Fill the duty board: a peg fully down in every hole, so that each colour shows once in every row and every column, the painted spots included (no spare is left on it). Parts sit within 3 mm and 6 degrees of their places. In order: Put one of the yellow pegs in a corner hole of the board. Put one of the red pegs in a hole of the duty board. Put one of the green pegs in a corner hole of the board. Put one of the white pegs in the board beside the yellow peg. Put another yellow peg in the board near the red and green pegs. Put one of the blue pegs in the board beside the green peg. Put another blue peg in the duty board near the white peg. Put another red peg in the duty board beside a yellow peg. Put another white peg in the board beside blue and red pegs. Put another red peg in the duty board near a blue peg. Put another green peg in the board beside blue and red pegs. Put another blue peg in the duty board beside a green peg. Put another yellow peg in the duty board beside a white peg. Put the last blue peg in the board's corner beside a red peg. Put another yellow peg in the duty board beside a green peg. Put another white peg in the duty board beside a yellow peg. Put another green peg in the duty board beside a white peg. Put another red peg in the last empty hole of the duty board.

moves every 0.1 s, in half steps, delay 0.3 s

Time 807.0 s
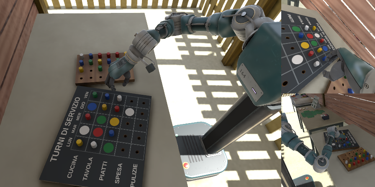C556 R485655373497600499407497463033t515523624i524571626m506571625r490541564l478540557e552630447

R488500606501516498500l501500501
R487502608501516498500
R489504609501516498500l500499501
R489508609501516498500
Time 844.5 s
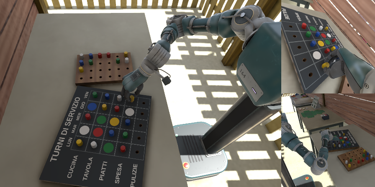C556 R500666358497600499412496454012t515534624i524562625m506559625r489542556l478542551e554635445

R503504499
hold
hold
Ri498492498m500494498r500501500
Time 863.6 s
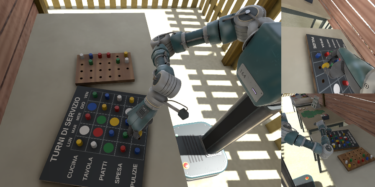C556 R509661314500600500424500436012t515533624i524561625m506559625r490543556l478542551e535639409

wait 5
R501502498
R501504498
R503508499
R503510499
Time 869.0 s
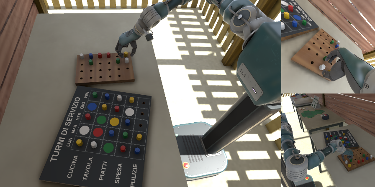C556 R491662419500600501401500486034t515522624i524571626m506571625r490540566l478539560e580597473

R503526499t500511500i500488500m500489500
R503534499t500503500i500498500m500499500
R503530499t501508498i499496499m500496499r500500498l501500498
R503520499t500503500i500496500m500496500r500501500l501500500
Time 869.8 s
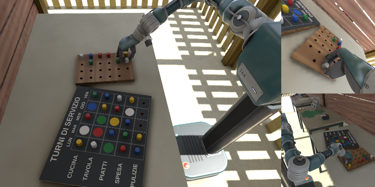C556 R491669419500600501401500486015t515531625i524562626m506562625r490540566l479539559e579600473

Rt502514496i499493498m500495498
Rt501509497m500496498r500500497
Rt500506499m500497499r500500497l501501497
Rr500500497
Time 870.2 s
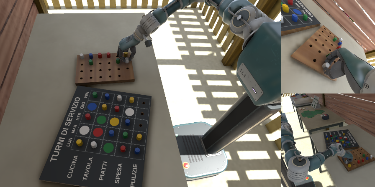C556 R491669420500600501401500486013t515533623i524562625m506561624r490540564l479539557e579600473

Ri499494498r500500497l501501498
Rt501510497m500496499r500501497l500500498
R501496498
R501488498r500501497l500500498
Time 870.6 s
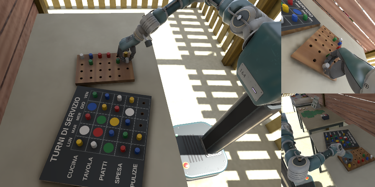C556 R491669420500600501401500486013t514532624i524561625m506560624r490540560l479540554e579600473

R503478499
R503468499
R503454497t501509498i499494499r499501499l500501499
R503436492
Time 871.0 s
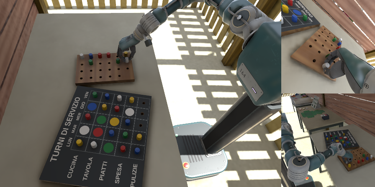C556 R491667420500600501401500486013t515533624i524561625m507560625r490541557l479540552e579599473

R506428472500496500500
R514434443500490500500i499494498r500502499l500501500
R519450418500486500500
R522468404500486500500
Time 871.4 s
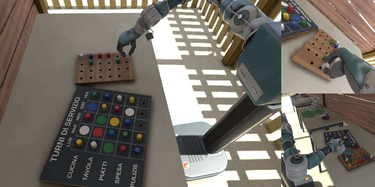C556 R492656418500600501401500485013t514532624i524561626m507560625r490542556l478541551e580596473

R523482400500484500500
R525492401500484500500e449550469
R525496401500484500500
R523498400498484499500
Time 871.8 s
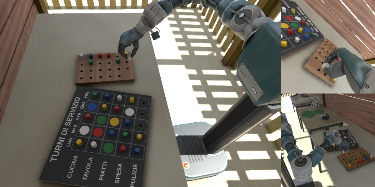C556 R496648398500600501403500474013t514532624i524561625m507560625r490543556l478542551e572605470

R523500400498484499500
R525500401500484500500
R525498401499484502500
R525498401499484502500
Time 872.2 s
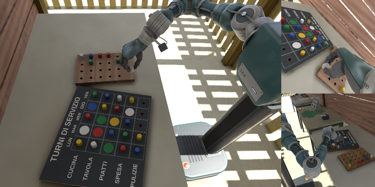C556 R499648380500600500406500465013t514532624i524561625m507560625r490543556l478542551e561616461

R525500401500484500500
R525504401500484500500
R524508398500484500500
R526512392500484500500
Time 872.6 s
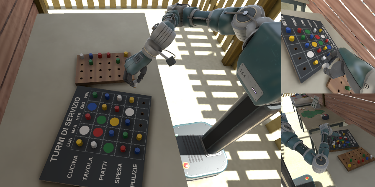C556 R504648360500600500411500455013t514532624i524561625m507560625r490543556l478542551e549626447

R527520395500484500500e461526418
R525530407499484502500
R519542430499488502500t502510497i499494498m499496498
R512550453500492500500
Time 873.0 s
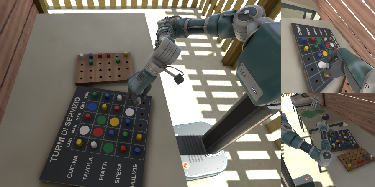C556 R509652337500600500417500444013t514532624i524561625m507560625r490543556l478542551e539632429

R508546473
R504534489t502509497
R503518497
hold
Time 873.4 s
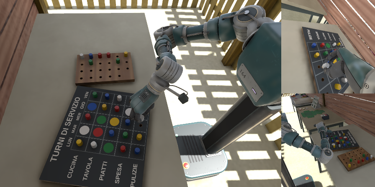C556 R511660328500600501420501440013t515533624i524561625m506560624r490543556l478542551e539638422

R503502499
hold
hold
hold
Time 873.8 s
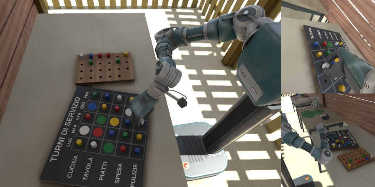C556 R511663328500600500420500440013t515532624i524561625m506560624r490543556l478542551e540639422

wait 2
R503500497
R502504494
R502510494
R503512497
R503512497
R503510499t500509498m500497499
R503512499
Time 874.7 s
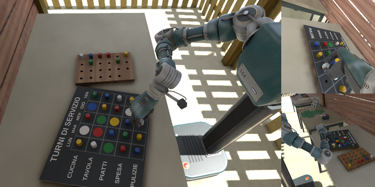C556 R511664328500600500420500440013t515532624i524561625m506560624r490543556l478542551e540640421

R503512499
R503512499
R503510499
R503506499
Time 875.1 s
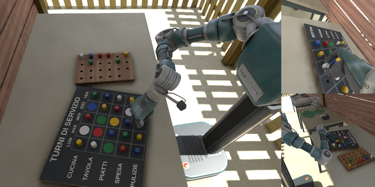C556 R511667328500600500420500440013t514532624i524560625m506560624r490543556l478542551e541641422

hold
hold
R501502498t501506499i499496499m500498499
Rt500501500i500499500m500499500
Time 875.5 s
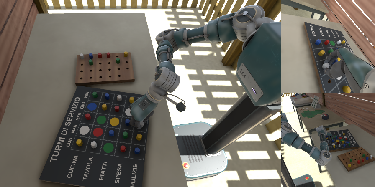C556 R511669328500600500420500440013t514532624i524560625m506560624r490543556l478542551e541641422

Rt500499500i500501500m500501500
R503500499t500499500i500502500m500502500
R503496499t500498500i500502500m500502500
R503488499t500498500i500503500m500503500
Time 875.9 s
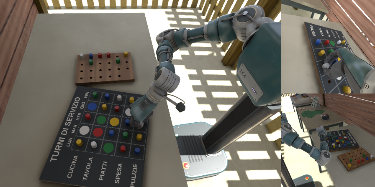C556 R511669328500600500420500440015t514531624i524561626m506560625r490543556l478542551e542641422

R502466501t501493500i500508500m500508500r500498502l500499502
R500446506t501493500i500508500m500508501r500499504
R491438526500504500500r500498507l501498505
R482446551500508500500m500503500l501499503
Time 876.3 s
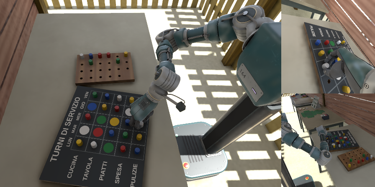C556 R511665328500600500420500440026t514526625i524568626m506567625r490542557l478541552e541640422

R474460580500512500500r500500504e512462568
R468476597500516500500r500500502l501499503
R464488606500518500500r500500502
R464496606500516500500
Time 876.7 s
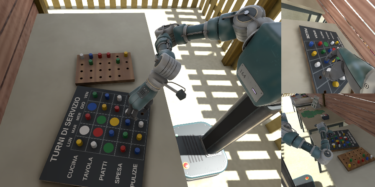C556 R507655340500600500417500445033t515523624i524571626m506571625r490541563l478540556e540634429

R465500604502516501500r500499501l500500502
R465500604502516501500r500499501
R465502604500518500500
R464500606500518500500
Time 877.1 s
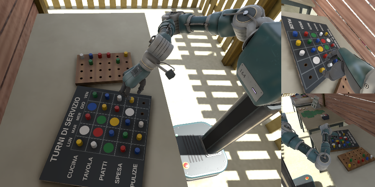C556 R499654362500600500411500455034t514522624i524571626m506571625r490540565l479539559e549628446

R464500606500518500500
R462500606502516501500
R462504606502516501500
R465508604500516500500
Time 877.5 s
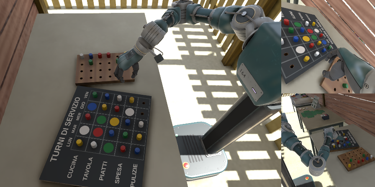C556 R493654381500600500406500465034t514522624i524571626m506571625r490540566l479539560e560619459

R465512604500518500500
R466516601500516500500
R472520584502514501500
R480524563502510501500
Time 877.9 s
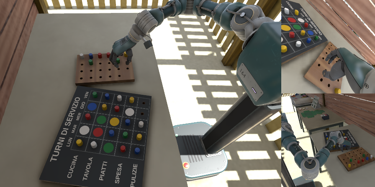C556 R485656402500600500403500476034t514522624i524571626m506571625r490540566l479539560e568611467

R489522536500506500500
R495518520500504500500
R500510506
hold
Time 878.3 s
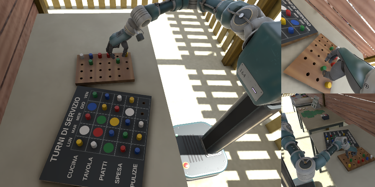C556 R480660416500600500401500483034t514522624i524571626m506571625r490540566l479539560e572608469

hold
hold
R503514499t501506500i500494500m501495500
R503528499t501512500i500488500m501490500e498500499
R503534499t500508500i500494500
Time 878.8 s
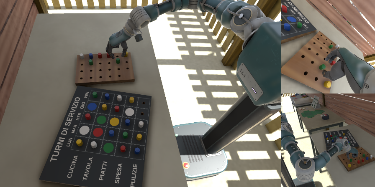C556 R480662418500600500401500484033t515523624i524571626m506571625r490540566l479539560e572608469

R503526499t500505499i499497499m500498500l500500499
R503520497t500501500i500497500m500499500l501500500
R503512499t500502500i500497500
Rt500507498i500495499m499496499r500500498l500500499
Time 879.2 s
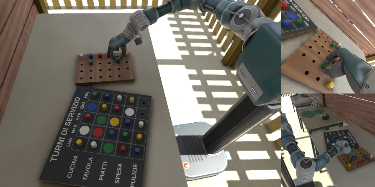C556 R480668418500600500401500484016t515532624i523563625m507563625r490540566l479539559e572609469

Rt501509497r500500497l500500497
Rt501510497i499496498m500496498r500500497
Ri499495498r500500497l501501497
Ri499494498m500495498r500500497
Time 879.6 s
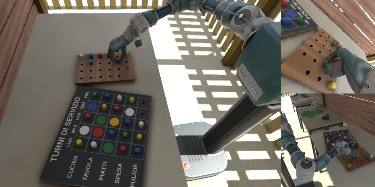C556 R480669418500600500401500484013t515533624i524561626m506562625r490540564l479539558e572609469

Rr500500497l501501498
Rr500500497l500500498
hold
Rt501510497m500496499r500501497l500500498
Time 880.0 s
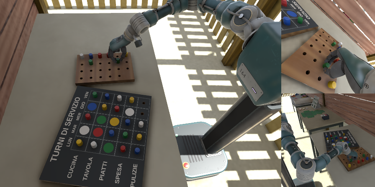C556 R480669418500600500401500484013t515533624i524561625m506561624r490540561l479540555e572609469

R501496498
R501490498
R501478498r500501499l500501499
R503466499
R503450497
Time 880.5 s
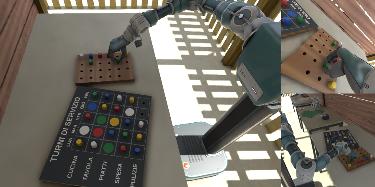C556 R480669418500600500401500484013t515533624i524561625m507561625r490541557l479540552e572609469

R505434493t502509497r499501499l500501499
R511430474500496500500
R523436447500490500500
R535450421500488500500
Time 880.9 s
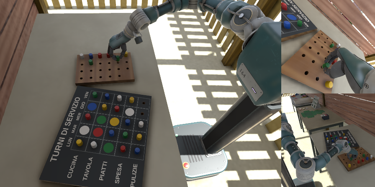C556 R480661417500600500401500484013t515533624i524561625m507561625r490541557l478541551e572607469

R540466410500486500500
R541482408500486500500t502510497r500501500
R541492408500484500500
R544496407500484500500
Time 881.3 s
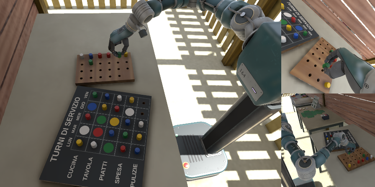C556 R485650406500600500402500478013t515533624i524561625m507561625r490542556l478542551e569608468

R544498407500484500500
R542500407500486500500
R541498408500486500500t501510497
R541500408500486500500
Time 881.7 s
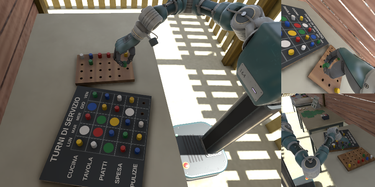C556 R493648388500600500405500467013t515533624i524561625m507561625r490543556l478542551e562615462

R543504409498484499500e458532451
R544508405498484499500e456532444
R546512400500484500500
R546520402500484500500
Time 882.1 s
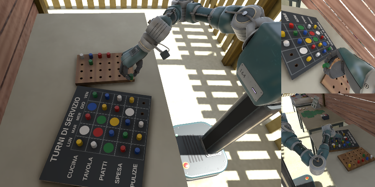C556 R502649367500600500410500457013t515533624i524561625m507561625r490543556l478542551e553623452

R540530412500486500500
R532540433500488500500
R522550455
R513548475500496500500
